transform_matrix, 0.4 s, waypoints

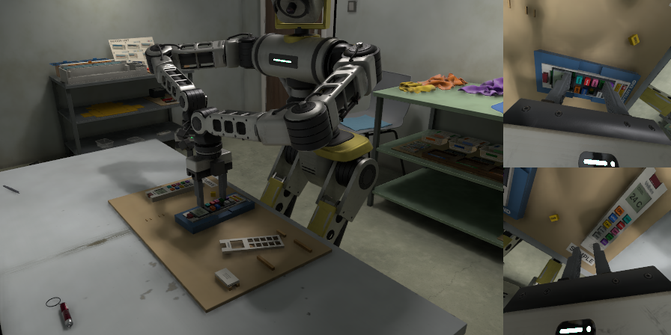R 332 -132 785, 0 0 -100, 77 -64 0, 23. L 390 34 771, 1 1 -100, -100 -5 -1, 60. Base. Camera 895 872 1250, -56 -74 -38, -79 61 -2
right matrix: 0.644 0.765 0.003 0.332 0.765 -0.644 -0.002 -0.132 0.000 0.004 -1.000 0.785; gripper: 0.023
left matrix: 0.046 -0.999 0.005 0.390 -0.999 -0.046 0.006 0.034 -0.005 -0.006 -1.000 0.771; gripper: 0.060
base: 0.000 0.000 0.000

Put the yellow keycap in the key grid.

right matrix: 0.644 0.765 0.003 0.332 0.765 -0.644 -0.002 -0.130 0.000 0.004 -1.000 0.785
left matrix: 0.055 -0.998 0.005 0.390 -0.998 -0.055 0.006 0.037 -0.006 -0.005 -1.000 0.782
